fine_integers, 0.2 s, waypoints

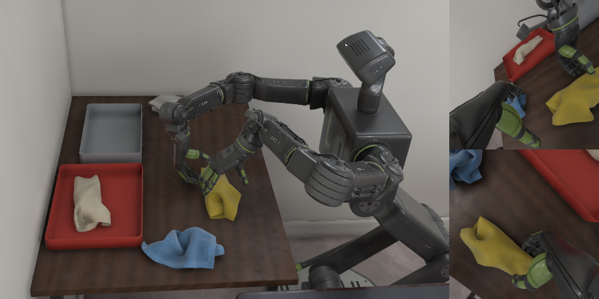R 485 -55 861, -80 -1 -60, 59 12 -80, 58, tips 15 10 124, 21 83 125, 4 83 126, -13 84 121, -28 86 109. L 443 126 951, -10 -1 -100, -100 0 10, 96, tips 15 10 124, 21 -103 125, 4 -104 125, -13 -105 122, -27 -100 105. Base. Camera 640 1392 1935, -12 -82 -56, -99 11 6
48502,-5502,86100,-15397,-17528,7893,5831,1500,1000,12430,2093,8329,12529,376,8335,12560,-1273,8378,12125,-2760,8618,10940,44316,12558,95083,21726,-21625,-1003,9600,1464,1021,12359,2138,-10274,12525,405,-10392,12537,-1294,-10453,12167,-2697,-9960,10472,0,0,0

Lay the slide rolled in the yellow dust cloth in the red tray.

48901,-7514,87437,-16064,-18548,6945,6224,1513,786,12428,2092,8560,12529,377,8492,12560,-1272,8597,12126,-2758,8751,10941,44310,12506,95148,21660,-21546,-1184,9462,1477,925,12422,2137,-10352,12528,407,-10373,12533,-1284,-10340,12164,-2762,-10225,10350,88,3,0
